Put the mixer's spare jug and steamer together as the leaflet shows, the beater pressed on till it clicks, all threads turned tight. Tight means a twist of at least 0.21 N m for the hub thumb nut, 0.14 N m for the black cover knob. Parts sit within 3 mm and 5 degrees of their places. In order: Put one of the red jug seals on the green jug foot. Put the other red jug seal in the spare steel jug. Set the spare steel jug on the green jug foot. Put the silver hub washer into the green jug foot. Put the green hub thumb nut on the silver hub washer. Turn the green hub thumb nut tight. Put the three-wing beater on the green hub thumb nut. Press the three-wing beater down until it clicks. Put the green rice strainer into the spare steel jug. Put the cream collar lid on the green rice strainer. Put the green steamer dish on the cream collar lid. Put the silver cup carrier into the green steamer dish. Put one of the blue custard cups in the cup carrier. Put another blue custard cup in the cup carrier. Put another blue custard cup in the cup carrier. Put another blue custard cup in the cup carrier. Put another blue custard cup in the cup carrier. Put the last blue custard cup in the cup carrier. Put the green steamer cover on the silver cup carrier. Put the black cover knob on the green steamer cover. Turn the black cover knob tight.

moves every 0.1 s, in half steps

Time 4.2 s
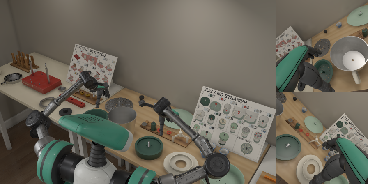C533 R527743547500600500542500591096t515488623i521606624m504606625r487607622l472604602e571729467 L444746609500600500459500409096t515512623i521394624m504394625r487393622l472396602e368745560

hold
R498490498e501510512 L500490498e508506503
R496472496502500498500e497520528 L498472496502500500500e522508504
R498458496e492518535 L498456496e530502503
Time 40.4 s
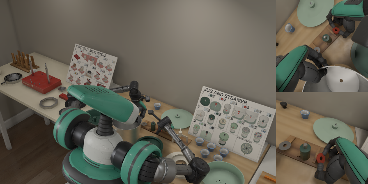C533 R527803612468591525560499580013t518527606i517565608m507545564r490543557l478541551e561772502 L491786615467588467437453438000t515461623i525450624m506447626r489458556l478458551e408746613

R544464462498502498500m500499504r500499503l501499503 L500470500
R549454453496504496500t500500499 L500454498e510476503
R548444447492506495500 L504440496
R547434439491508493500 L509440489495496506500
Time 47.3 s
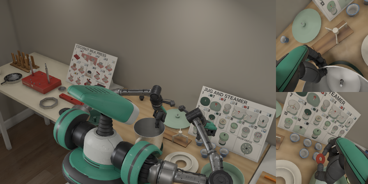C533 R577764551500600500581500559014t517526607i517565608m507544568r490541561l479540555e573744456 L521779593472590466447456428000t515462623i524449624m507447626r490457556l478458551e438738610

L500500500i502499500
Lt500501500i501499500m500498500
Lt500501500i501498500m500497500
Lt500504500i501495500m500495500
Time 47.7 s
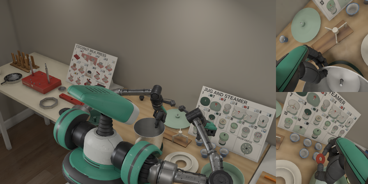C533 R577764551500600500581500559014t517526607i517565608m507544568r490541561l479540555e573744456 L521779593471589465447454428004t515464624i526447624m507444625r490457556l478458551e438738610

Lt500511500i501487500m500488500r500500503l500500503
Lt500514501i500484501m500485500r500502506l500501504
Lt500509501r500501504l501503506
Li497493501r500502505l501502503
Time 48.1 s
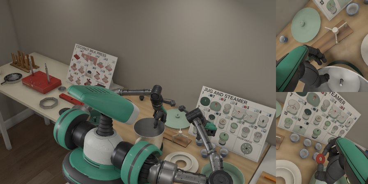C533 R577764551500600500581500559014t517526607i517565608m507544568r490541561l479540555e573744456 L521779593471589464448454428032t515477624i526431625m507429625r490458561l478460556e438738610

Lt500501500l500500502
Lr500501503l500500502
Lr500500502
Lr500500502
Ll501500501
hold
Ll501501501
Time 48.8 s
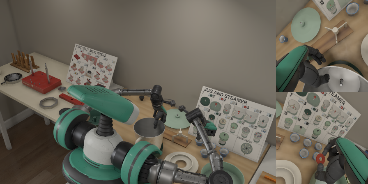C533 R577764551500600500581500559014t517526607i517565608m507544568r490541561l479540555e573744456 L521779593471589465448454428034t515477624i524429625m507428626r490460566l479461560e438738610

hold
L498498500
R483498506 L498482500
R460498514 L500460500
R431496525 L500432500
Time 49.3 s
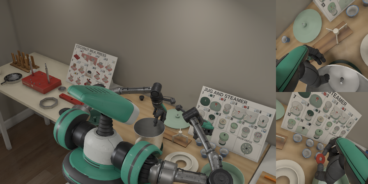C533 R572764552500600500581500559014t517526607i517565608m507544568r490541561l479540555e574745459 L521774593471589465448454428034t515477624i524429625m507428626r490460566l479461560e439736609

R410496533498500502500 L500416502
R397496539t501501499 L497424512
R395496541498500502500e506492597 L492450521
R395496541t501502499i500498499r499501499l500500499e503466591 L477480548504500496500
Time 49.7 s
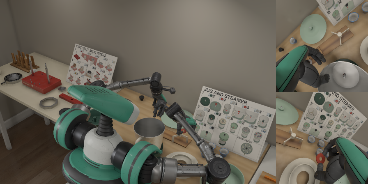C533 R551763560499600499581501559013t518526606i517565608m507544568r490541560l479540555e575747477 L520761597471589465447455428034t515477624i524429625m507428626r490460566l479461560e440730609

R395496541498500502500i500497499m500500499l500501499e497448590 L462500572509500489500
R393498541t500502499m500500498r500501498l500501498e491442590 L453522588514498481500
R393498541500500504500e478436590 L450538591517498474500
R395502541500500504500e468432589 L453556586521498470500
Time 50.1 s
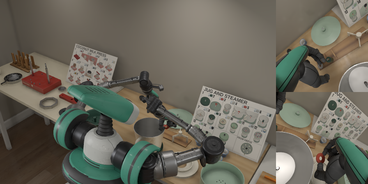C533 R529763568498600499581503558013t518527606i517565608m507544566r490542559l478541553e572735496 L510767615485596475443471423034t515477624i524429625m507428626r490460566l479461560e424734613

R397504539e459426586 L458566578523500468500m500501500
R410512535498498502500e456432574 L461578566523498470500
R424518530e458442558 L466584559521498472500
R452532519500500502500e468462537 L475574544514498479500
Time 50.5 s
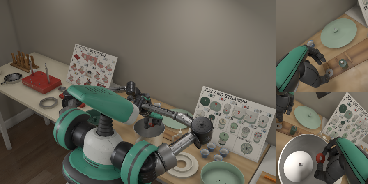C533 R511766575497600497581504559013t518527606i517565608m507544566r490542558l478541553e563721511 L503783629505599490440495420034t515477624i524429625m507429625r490460566l479461560e403743613

R477550508e486492519 L483556528509500487500
R496572500e501520508 L493532513505500492500
R500588498t499501499e505536509
R500584498t499500499i500498499l501500501e505540509
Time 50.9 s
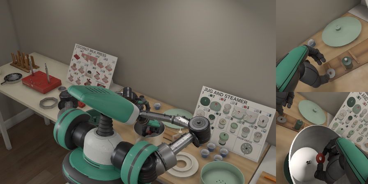C533 R510782576497600497581504559013t518527606i517565608m507544566r490542558l478541553e562723515 L502789631509599493439500420034t515477624i524429625m507429625r490460566l479461560e397746612

R498562500m500500501r500500501e501528508
R498534500
Rr500499501l500499501
hold
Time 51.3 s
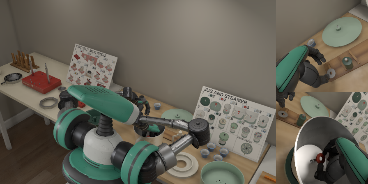C533 R509788576497600498581504559013t518527606i517565608m507544567r490541560l479540554e562727516 L502789632509599493440500420034t515477624i524429625m507429625r490460566l479461560e397746612

hold
hold
R500500500
hold
L500500502
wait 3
Lt500501500i500499500
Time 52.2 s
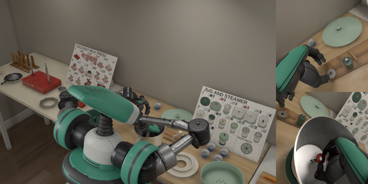C533 R509788576497600498581504559013t518527606i517565608m507544567r490541560l478540554e562727516 L502789632509599493440500420034t515477624i524429625m507429625r490460566l479461560e397746612

Lt500506501i499492502m499507496
Lt499518502i496480502m498522481
Lt500528500i496472499m499524465
Lt500527497i494476496m501516460
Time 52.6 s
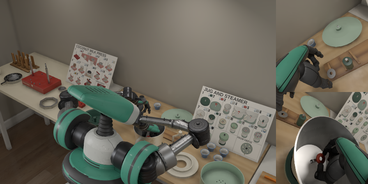C533 R509788576497600498581504559013t518527606i517565608m507544567r490541560l478540554e562727516 L502789632509599493440500420058t515501626i520403626m505454596r490460566l479461560e397746612

Li495486497m501506474
Lm501501486
hold
Lm500500497
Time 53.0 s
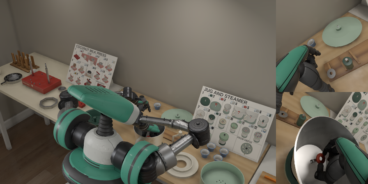C533 R509788576497600498581504559013t518527606i517565608m507544567r490541560l478540554e562727516 L502789632509599493440500420071t515512623i516396624m506456575r490460566l479461560e397746612

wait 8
Lt500491501i499504501
R500504500496500500500 Lt500485501i499509501
R500510500494500501500 Lt500486499i499512501
R500512500492500501500 Lt500488493i500507499
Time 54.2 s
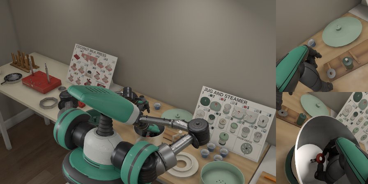C533 R509789576496600496581506559013t518527606i517565608m507544567r490541560l478540554e562727516 L502789632509599493440500420052t515498624i515407627m506456575r490460566l479461560e397746612

R498512500492500499500 Lt501487485
R498512500494500499500 Lt501490485i500506490
R500512500496500500500 Lt500496491i501511482
R500512500 Lt500496496i501510484
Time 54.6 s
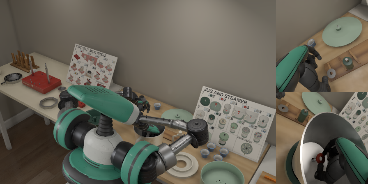C533 R509792576497600491581508558013t518527606i517565608m507544567r490541560l478540554e561729518 L502789632509599493440500420033t516485608i515419616m506456575r490460566l479461560e397746612

R500510500 Lt500498499i500502499
R500510500 Lt501488497i501507502m500500498r500500498l500499498
R500510500 Lt500499499i500503497m500500499r500500499l500499500
R500512500 Lt501495499i501505497m500500499r500500499l500500499
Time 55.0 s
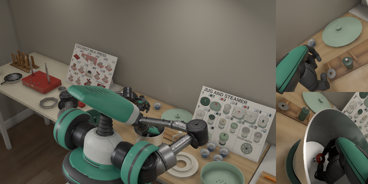C533 R509794576497600491581508558013t518527606i517565608m507544567r490541560l478540554e561730518 L502789632509599493440500420021t516477606i516427611m506456573r490460565l479460559e397746612

R500512500500500502500 Lt501490497i502510495m500500497r500500497l500500498
R500512498 Lt500503501i500498499m500500501r500500501l500500501
R500512498498500502500
R500510498498500502500
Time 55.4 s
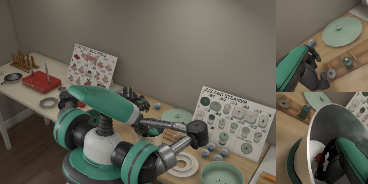C533 R509797576496599490581509558013t518526606i517565608m507544567r490541560l478540554e561731518 L502789632509599493440500420022t517478606i517427608m506456574r490460566l478461559e397746612

R500510500498500502500
R500512500498500504500
R500512500498500504500
R500512500497500506500
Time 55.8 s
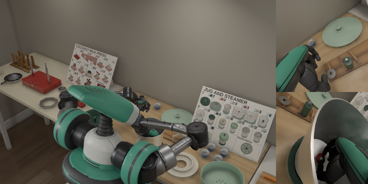C533 R509799576493599488581512558013t518526606i517565608m507544567r490541560l478540554e561733518 L502789632509599493440500420026t516481607i516425608m506456574r490460566l478461560e397746612

R500510500497500506500
R500510500495500506500
R500510500m500500501
R500508500498500504500i500499500
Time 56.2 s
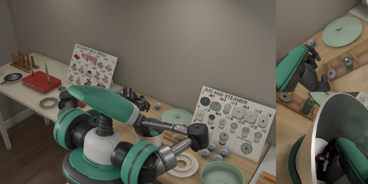C533 R509802576490598486580517558013t518526606i517565608m507544567r490541560l478540554e562735518 L502789632509599493440500420026t516481607i516425608m506456574r490460566l478461560e397746612

Rt500499500i500501500m500500499
R500498500500500498500t500498500i500502500m500500499
Rt500498500i500503500
R500500500t500498500
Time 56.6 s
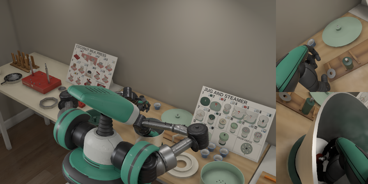C533 R509802576490598486580516558016t518525606i518567607m507544567r490541560l478540554e562735518 L502789632509599493440500420026t516481607i516425608m506456574r490460566l478461560e397746612

Ri499503500m500500503r500500502l500500502
Rt499500500m500500504
Rr500500502
R500492500i500502501r500500502l500500501 L500504500
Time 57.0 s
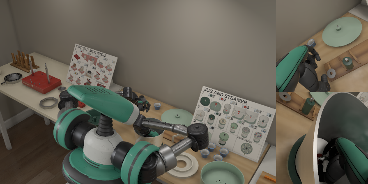C533 R509802576490599486580516558018t517524606i517569607m507544570r490541562l478540556e562735518 L502789632509599493440500420026t516481607i516425608m506456574r490460566l478461560e397746612

R500470500r500499501 L500518500
R500442500m500500501r500499501l500500501 L500532500
R500416500i500499500m500500502r500500502l501500501 L500546500
R500398500m500500503r500500502l501500502e499450490 L500548498
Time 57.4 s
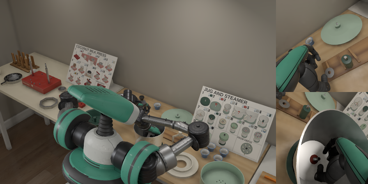C533 R509791576490599486580516558019t517524606i517571608m507544571r490540564l478540557e562731517 L502795632509599493440500420026t516481607i516425608m506456574r490460566l478461560e397749611

R500390500r500500502 L500542498
R500388502500498500500e493436487 L498528500
R500390502500492500500l500499501e492428483
R503390506502484498500e492436477 L500502500
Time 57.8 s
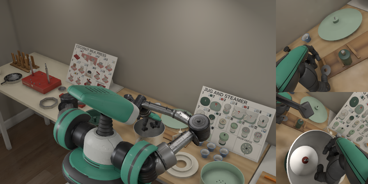C533 R509769576491599486579516560018t517524606i517570608m507544574r490540566l479539559e561717514 L502802632509599493440500420026t516481607i516425608m506456574r490460566l478461560e397751611

R509398513504474498500m500500501e499456474
R514408522504466498500
R521424530504462496500
R526436539506462497500
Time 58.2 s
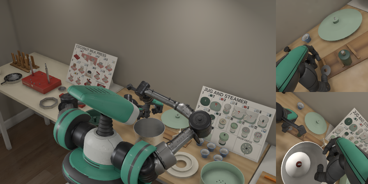C533 R512749580495599487564513576018t517524606i517570608m507544574r490540566l479539560e561711509 L502801632509599493440500420026t516481607i516425608m506456574r490460566l478461560e397751611

R531448548508462499500
R537458552508462499500
R541470555506462499500
R540486557506462499500
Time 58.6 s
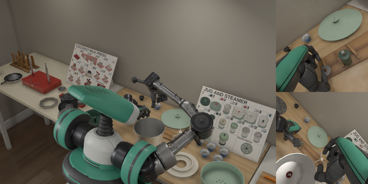C533 R519740590499600491541509591018t517524606i517570608m507544574r490540566l479539560e562712508 L502801632509599493440500420026t516481607i516425608m506456574r490460566l478461560e397751611

R540504557508462501500
R542522557508464501500
R541540551508464501500
R534556544508462501500
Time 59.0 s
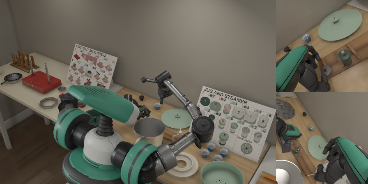C533 R528744602501600495515505599018t517524606i517570608m507544574r490540566l479539560e564719509 L502801632509599493440500420026t516481607i516425608m506456574r490460566l478461560e397751611

R526570535508462501500
R519574526506468503500
R511566513506476503500
R504546504504484502500
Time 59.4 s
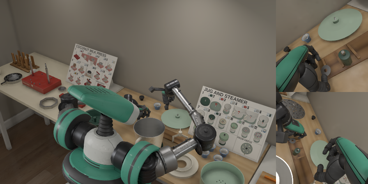C533 R532757608500600499492501600018t517524606i517570608m507544574r490540566l479539560e567730509 L502801632509599493440500420026t516481607i516425608m506456574r490460566l478461560e397751611

R500524500502492500500
hold
hold
hold
Rt500500501i500501501
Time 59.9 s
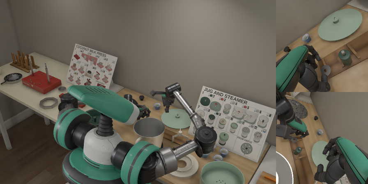C533 R532761609500600500489500599018t517524606i517570608m507544574r490540566l479539560e567732508 L502801632509599493440500420026t516481607i516425608m506456574r490460566l478461560e397751611

Rt501496507i500506509m499500508
Rt502485515i501519516m498506527
Rt501473516i503529514m499533545
Rt498471509i506524506m499557539
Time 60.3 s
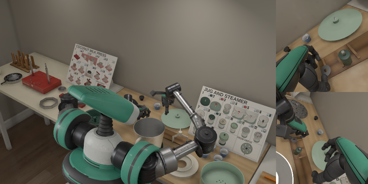C533 R532761609500600500489500599063t518502624i519597625m503563616r490540566l479539560e567732508 L502801632509599493440500420026t516481607i516425608m506456574r490460566l478461560e397751611

Ri506511501m501548520
Rt498491499i504505499m502528503
Rt499497499m502512499
hold
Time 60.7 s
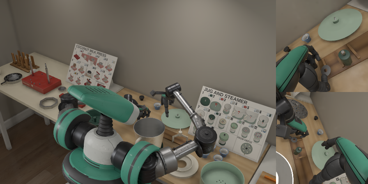C533 R532761609500600500489500599096t515488623i524605624m506605625r490540566l479539560e567732508 L502801632509599493440500420026t516481607i516425608m506456574r490460566l478461560e397751611

Rt499505501i500494501m500494500 L498502500
Rt500511501i500488501m500488500 L498506500
Rt500515501i500487500m500488500 L498510498
Rt500512500i500489500m500488500 L498512498
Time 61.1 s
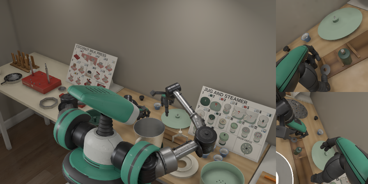C533 R532761609500600500489500599075t515502625i524591625m506593625r490540566l479539560e567732508 L502803632509599493440500420026t516481607i516425608m506456574r490460566l478461560e397751611

Rt500511500i500489500m500488500 L498512498500498500500
Rt500512500i500488500m500488500 L498512500
Rt500502500i500501500m500499500 L500510500
Rt500506500i500499500m500498500r500500499l500500499 L500510500
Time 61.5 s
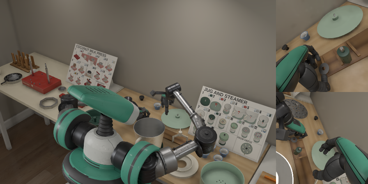C533 R532761609500600500489500599057t515511625i524583626m506583625r490540566l479539559e567732508 L501805632509599493440500420026t516481607i516425608m506456574r490460566l478461560e397752611

Rt500503500i500495500m500495500r500500501l500501500 L500512500
Ri500495500m500495500r500500501 L500512500
Rt500503500i500496500m500496500l500500501 L500512498
Rt500504500r500500499l501500500 L500512498
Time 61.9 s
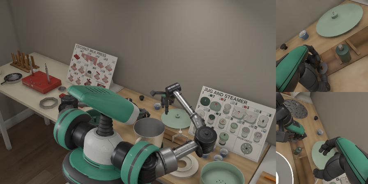C533 R532761609500600500489500599047t515516625i524578626m506577625r490540566l478539560e567732508 L502808632509599493440500420026t516481607i516425608m506456574r490460566l478461560e397753610

Rt500499500m500499500r499500500 L498512500
Rt500501500i500499500 L500500500
hold
L500498500
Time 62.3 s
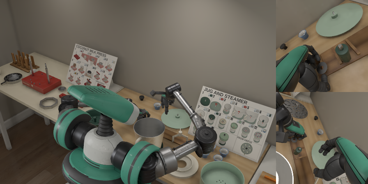C533 R532761609500600500489500599045t515517625i524577626m506577625r490540566l479539560e567732508 L502808632509599493440500420026t516481607i516425607m506456574r490460566l478461560e397754610

hold
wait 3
Lt500495499i500505500
Lt500495500
Li501505500
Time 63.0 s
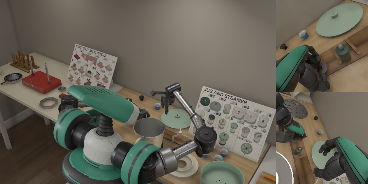C533 R532761609500600500489500599044t515517625i524576626m506577625r490540566l479539560e567732508 L502808632509599493440500420021t516478606i517429608m506456574r490460566l478461560e397754610

Li501505500
Li501505500
Lt501498499i501505500
Lt500500499i500501499
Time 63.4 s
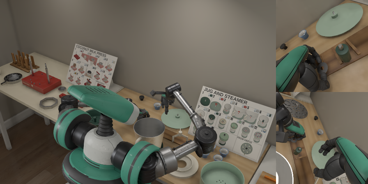C533 R532761609500600500489500599044t515517625i524576626m506577625r490540566l479539560e567732508 L502808632509599493440500420017t517477607i518433608m506456574r490460566l478461560e397754610

Lt500497499i500502499m500500498r500500498l501500498
L500502500t500496498i500504498m500500497r500500497
Lm500500497r500500497l501500497
L498504500t500495498i501506498m500500497r500500497
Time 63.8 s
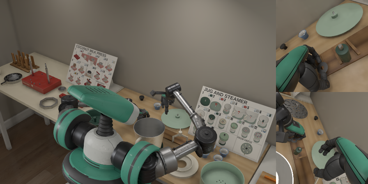C533 R532761609500600500489500599044t515517625i524576626m506577625r490540566l479539560e567732508 L502808632509599493440500420017t517476607i517432608m506456571r490460564l479460557e397754610

Lm500500497r500500497l501500498
Lm500500497r500500497l500500498
L500502500m500500497r500500497l500500498
hold
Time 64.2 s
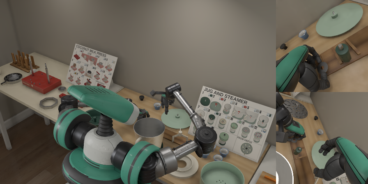C533 R532761609500600500489500599044t515517625i524576626m506577625r490540566l479539560e567732508 L502808632509599493440500420017t518476607i517432608m506456567r490460560l479460554e397754610

Lt499496498m500500497r500499497l500499498
hold
Lm500500497l500499498
hold
L498498500m500499498r500499499l500499499
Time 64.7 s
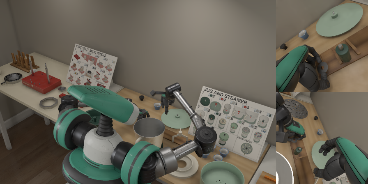C533 R532761609500600500489500599044t515517625i524576626m506577625r490540566l479539560e567732508 L502808632509599493440500420017t518476607i517432608m506456563r490459557l478459552e397754610

L498490498
L500480498
L500472500r499499499
L495456493
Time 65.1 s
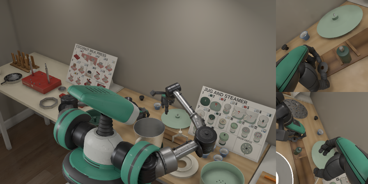C533 R532761609500600500489500599044t515517625i524576626m506577625r490540566l479539560e567732508 L501805632509599493440500420017t517476607i517432608m506455562r490458556l478458551e397753611

L488436481
L479420466500498502500
L471416451502494502500
L464418440502492504500e482466500
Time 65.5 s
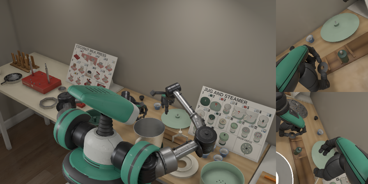C533 R532761609500600500489500599044t515517625i524576626m506577625r490540566l479539560e567732508 L498790625509599494442500419017t517475607i517432608m506455562r490458556l478458551e393748610

L459422431501490506500e486464501
L459426427499488508500
L462428422499486508500
L473432417499486508500
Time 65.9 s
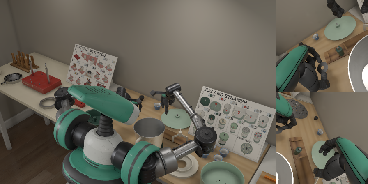C533 R532761609500600500489500599044t515517625i524576626m506577625r490540566l479539560e567732508 L490775611506600495449499414017t517475607i517432608m506455562r489458556l478458551e392742611

L485440412501486508500
L509452412501486508500e583466517
L533468415499488508500t498496498i501507497r500499500e603446511
L557486419499488508500e614426502
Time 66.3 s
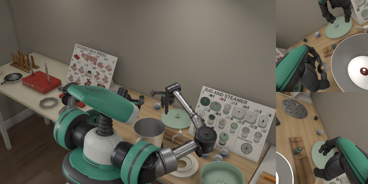C533 R532760609500600500489500599044t515517625i524576626m506577625r490540566l479539560e567732508 L491764593502600496458497409017t517475607i517432608m506455562r490458556l478458551e406734614

L572500423499488506500e622420487
L575512434501488506500e611424477
L566520445500490504500e594434468
L544534464500494502500e561464476
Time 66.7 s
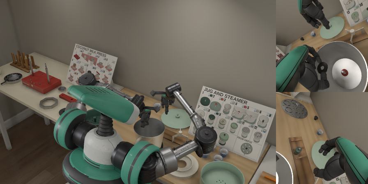C533 R532761609500600500489500599044t515517625i524576626m506577625r490540566l479539560e567732508 L505767580498600496466496406017t516475607i517432608m506455562r490457556l478458551e430719609

L520548482e533498489
L504568496e512522503
L500586500
L498586500
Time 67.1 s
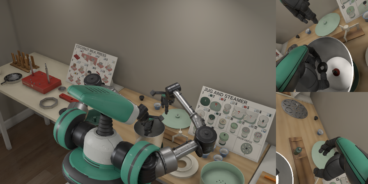C533 R532760609500600500489500599044t515517625i524576626m506577625r490540566l479539560e567731508 L508780578498600496467496406017t516475607i517432608m506455562r490457556l478458551e435721609

L500568498
L500538500
L500516500
hold
